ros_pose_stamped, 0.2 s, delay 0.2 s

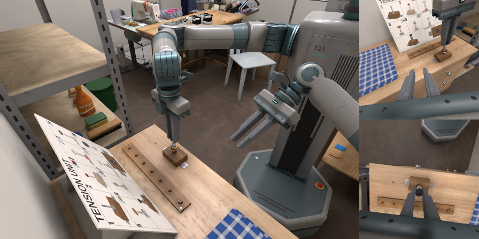R 637 -348 109, 0 0 -100, 23 97 0, 20. L 571 -146 146, 65 -41 -64, -53 -85 0, 24. Base. Camera 1024 -2 600, -60 -49 -63, -60 80 -4
right_pose: {position: {x: 0.6365, y: -0.3482, z: 0.1090}, orientation: {x: -0.113, y: -0.994, z: 0.000, w: 0.001}}
right_gripper: {position: 0.0196}
left_pose: {position: {x: 0.5709, y: -0.1465, z: 0.1455}, orientation: {x: 0.870, y: -0.251, z: 0.408, w: 0.117}}
left_gripper: {position: 0.0243}
base: {forward: 0.0000, left: 0.0000, turn_left: 0.000}

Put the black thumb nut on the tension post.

right_pose: {position: {x: 0.6360, y: -0.3487, z: 0.0987}, orientation: {x: -0.113, y: -0.994, z: -0.001, w: 0.001}}
right_gripper: {position: 0.0116}
left_pose: {position: {x: 0.5708, y: -0.1466, z: 0.1455}, orientation: {x: 0.870, y: -0.251, z: 0.408, w: 0.117}}
base: {forward: -0.0001, left: 0.0000, turn_left: 0.000}
